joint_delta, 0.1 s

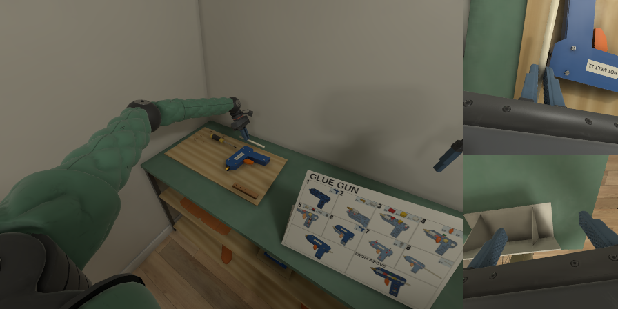R joints 134 70 -132 114 -78 85 -139, 665 -467 1135, -1 0 -100, -4 -100 0, 110. L joints 82 33 -98 58 122 -74 -91, 972 233 884, -15 -48 -87, -95 30 0, 10. Torso joints 711. Base. Head 20 40. Camera 144 25 1479, 71 26 -65, 34 -94 -1

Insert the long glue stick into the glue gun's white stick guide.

R430469559512491478561496 L501527499495503465438490 T499 B500500500
